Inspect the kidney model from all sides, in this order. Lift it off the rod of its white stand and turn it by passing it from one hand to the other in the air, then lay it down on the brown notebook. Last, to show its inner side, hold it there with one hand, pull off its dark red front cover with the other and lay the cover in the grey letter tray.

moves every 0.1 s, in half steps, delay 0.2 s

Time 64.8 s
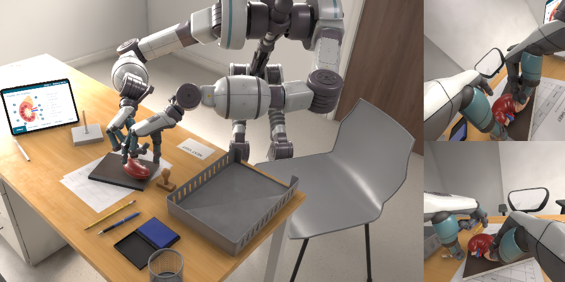C534 R441692509540573444433481428000t518546654i527559653m509554588e416672671 L451688496482595475585528545058t521497654i521393655m509446593e597640532

Lt500492499i500503496
Lt500491498i500501496
Lt501490493
Lt501495499i501505497
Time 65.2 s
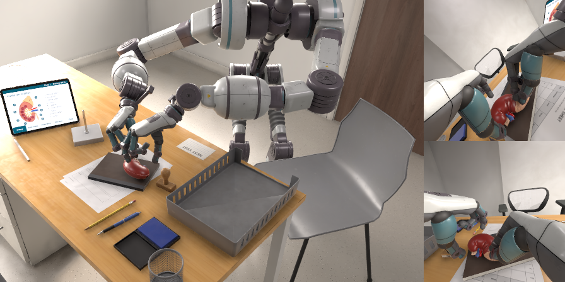C534 R441692509540573444433481428000t518546654i527559653m509554588e416672671 L451688496482595475585528545047t521490653i522399649m509446593e597640532

Lt500492502i501509498m500500497
Lt499502502i500499500m499500500
Lt500499495i500497501m500500501
Lt500497500i500501500m500501500
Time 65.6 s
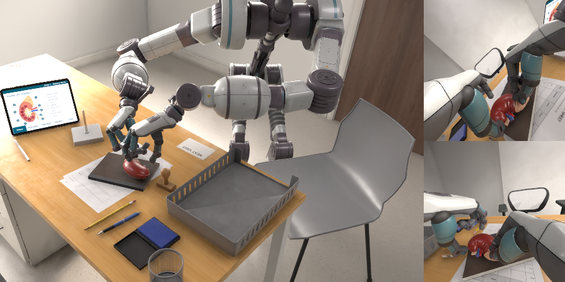C534 R441692509540573444433481428000t518546654i527559653m509554588e416672671 L451688496482595475585528545036t522482652i523406646m508446591e597640532

Lt500502499i500498500m500500501
Lt500501496
Lt498501494
Lt500500495
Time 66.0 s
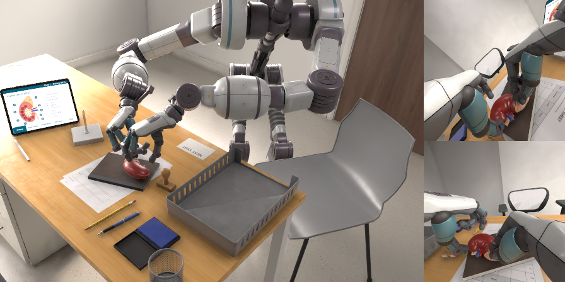C534 R441692509540573444433481428000t518546654i527559653m509554588e416672671 L451688496482595475585528545039t522484650i522402646m508446593e597640532

L500502498
L500502500t501500500
hold
hold
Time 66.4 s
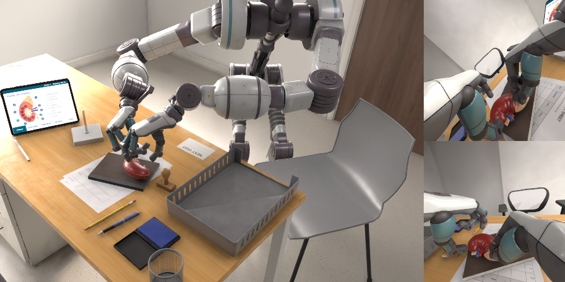C534 R441692509540573444433481428000t518546654i527559653m509554588e416672671 L451688496482595475585528545040t522483645i522401646m508446593e597640532

hold
L504504497498508504500t501497494i501503494
L509508495493514509500t502493488i502505492
L515510492490520515500t501496492i501504492
L515512492490524517500t501496494i501504494
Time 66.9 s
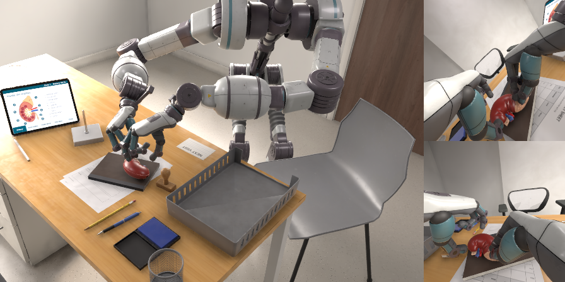C534 R441692509540573444433481428000t518546654i527559653m509554588e416672671 L451688496480594474586530542036t523481642i523403643m508446593e600642532

R502522496 L517512492490526517500t501497497i501504496e549514494
R503526494 L515514492490526517500i501504498e545506496
R505528493 L515512492488524517500t500501502i500501500e541500495
R505532491 L513514492490524517500t500496500i501505499m500500497e535494494
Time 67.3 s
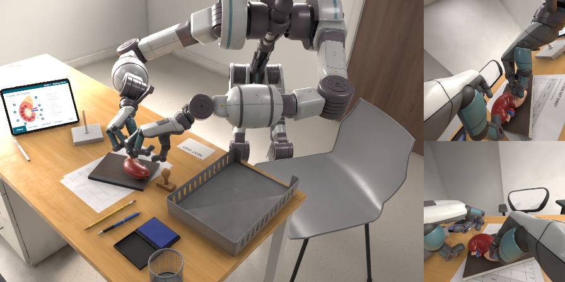C534 R441692509540572444433481429000t518546654i527559653m509554588e416672671 L454689495463588471587544522026t524474633i525409635m508446593e610645531

R505534491 L511516491490526517500t499500500i500501500m501500500e529488494
R505538491 L511516489490526517500t500499499i500503499e521472493
R505542489 L507516491492522517500i500498500m500500501
R505544489 L503516490494518515500
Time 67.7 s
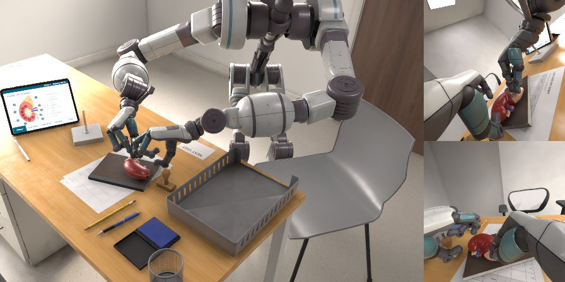C534 R442692508539572443433481429000t518546654i527559653m509554588e416673671 L457691494448580472583555502024t524474634i525412635m509446593e617643530

R505548489 L499518492496516512500
R506550487 L497516492499512508500
L497512494499506504500
L497510496
